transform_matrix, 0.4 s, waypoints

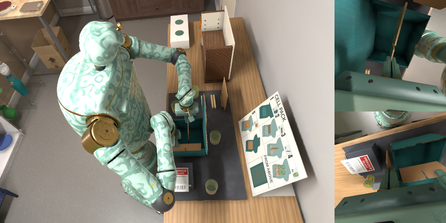R 272 -126 181, 20 0 -98, 0 100 0, 2. L 332 19 166, 0 -1 -100, -100 0 0, 2. Base. Camera 351 -621 1158, -10 57 -81, 99 1 -12
right matrix: -0.979 0.002 0.204 0.272 0.002 1.000 -0.004 -0.126 -0.204 -0.003 -0.979 0.181; gripper: 0.002
left matrix: -0.005 -1.000 -0.001 0.332 -1.000 0.005 -0.008 0.019 0.008 0.001 -1.000 0.166; gripper: 0.002
base: 0.000 0.000 0.000

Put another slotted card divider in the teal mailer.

right matrix: -0.981 0.002 0.196 0.272 0.001 1.000 -0.005 -0.126 -0.196 -0.005 -0.981 0.182; gripper: 0.000
left matrix: 0.000 -1.000 -0.003 0.334 -1.000 0.000 -0.009 0.018 0.009 0.003 -1.000 0.108; gripper: 0.000
base: 0.000 0.000 0.001
